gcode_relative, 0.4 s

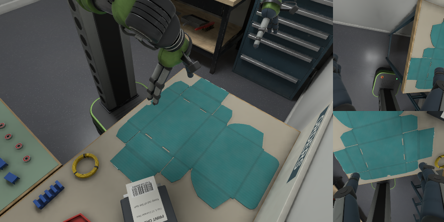R 581 -154 1023, 0 0 -100, 1 -100 0, 126, tips 0 -75 146, 12 74 147, -12 74 147. L 610 304 987, 25 -14 -96, 17 -97 18, 126, tips 0 103 127, 12 -102 129, -12 -102 129. Base. Camera 885 -462 1447, -45 43 -78, 67 74 2

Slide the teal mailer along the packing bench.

T1 G91 G1 X0.4 Y-0.1 Z-42.8
T2 G91 G1 X0.1 Y-0.1 Z-42.4
